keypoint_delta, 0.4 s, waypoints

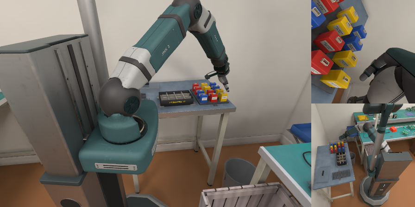R 407 401 869, 46 88 -14, 21 5 98, 23, tips 15 21 124, 15 74 126, 6 43 74. Base. Camera 497, -2 49 87, 100 3 0

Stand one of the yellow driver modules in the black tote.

R494530512500501505497501496t500500500i500500500m500500500 B500500500
